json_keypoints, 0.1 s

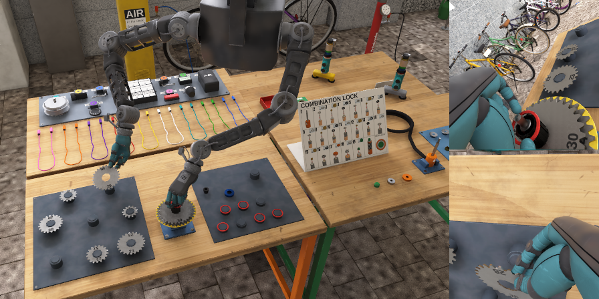R 520 -429 102, 97 -9 -23, -23 2 -97, 0, tips 15 42 124, 24 53 125, 6 54 124, -10 43 56. L 677 -109 115, 23 -6 -97, -91 33 -23, 23, tips 17 -20 107, 16 -72 108, 6 -44 67, -10 -41 59. Base. Camera 1690 255 1303, -74 -14 -65, -20 98 2
{"right": {"points": [403.7, -418.3, 130.2, 522.2, -429.4, 112.0, 517.5, -429.0, 92.5], "thumb": [15.1, 41.8, 123.6], "index": [23.9, 52.8, 124.6], "middle": [5.7, 53.7, 124.2], "ring": [-10.1, 42.9, 55.8]}, "left": {"points": [649.9, -101.2, 231.6, 657.5, -101.4, 109.9, 696.7, -115.6, 120.0], "thumb": [16.6, -20.5, 106.7], "index": [16.5, -72.4, 108.0], "middle": [6.2, -44.3, 66.8], "ring": [-10.0, -41.4, 59.0]}, "base": [0.0, 0.0, 0.000]}

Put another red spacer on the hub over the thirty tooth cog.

{"right": {"points": [403.6, -418.5, 130.1, 522.2, -429.6, 112.3, 517.5, -429.1, 92.5], "thumb": [18.1, 65.7, 111.8], "index": [20.9, 42.4, 120.0], "middle": [5.2, 46.1, 120.9], "ring": [-10.0, 42.6, 56.1]}, "left": {"points": [655.0, -102.2, 231.3, 667.3, -104.7, 111.2, 692.9, -113.9, 117.2], "thumb": [16.3, -23.5, 105.7], "index": [17.0, -68.0, 106.8], "middle": [6.3, -44.3, 66.5], "ring": [-10.0, -41.8, 58.7]}}
